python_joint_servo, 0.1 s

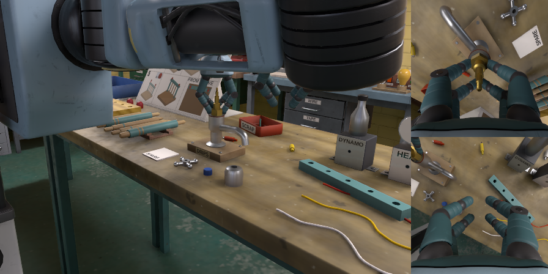R joints 90 88 -73 136 -86 79 -71, 405 -264 1048, 36 20 -91, 49 -87 0, 19, tips 18 -18 131, 19 18 131, -19 18 131, -19 -18 131. L joints 90 11 -85 85 89 -95 35, 458 -24 977, 0 0 -100, -77 63 0, 20, tips 18 18 130, 19 -18 131, -19 -4 126, -19 5 126. Torso joints 684. Base. Camera -170 -652 1174, 65 69 -30, 73 -68 1
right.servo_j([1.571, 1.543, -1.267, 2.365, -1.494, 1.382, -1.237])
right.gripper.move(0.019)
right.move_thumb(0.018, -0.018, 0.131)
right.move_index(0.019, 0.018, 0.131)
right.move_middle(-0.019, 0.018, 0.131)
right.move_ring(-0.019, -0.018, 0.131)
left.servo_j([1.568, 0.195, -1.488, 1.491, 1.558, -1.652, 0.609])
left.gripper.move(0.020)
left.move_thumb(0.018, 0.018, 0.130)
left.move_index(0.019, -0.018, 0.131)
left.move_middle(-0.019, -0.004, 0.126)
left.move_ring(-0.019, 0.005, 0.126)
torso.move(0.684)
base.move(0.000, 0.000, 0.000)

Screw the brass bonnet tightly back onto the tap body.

right.servo_j([1.569, 1.545, -1.269, 2.368, -1.496, 1.380, -1.236])
right.gripper.move(0.020)
right.move_middle(-0.019, 0.019, 0.131)
right.move_ring(-0.019, -0.019, 0.131)
left.servo_j([1.568, 0.179, -1.486, 1.467, 1.556, -1.654, 0.348])
left.gripper.move(0.005)
left.move_thumb(0.018, -0.012, 0.113)
left.move_index(0.019, 0.026, 0.098)
left.move_middle(-0.019, 0.023, 0.104)
left.move_ring(-0.019, -0.023, 0.104)
